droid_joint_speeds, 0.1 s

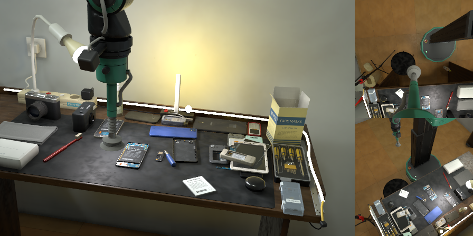R joints 91 20 30 98 0 33 -91, 54 -398 278, 0 0 -100, 0 100 0, 40. Torso joints 882. Camera -601 -606 646, 90 13 -41, 16 -99 5

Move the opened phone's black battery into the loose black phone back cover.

[-0.01, 0.01, 0.00, -0.01, 0.02, 0.00, 0.00, 0.00, 0.000]
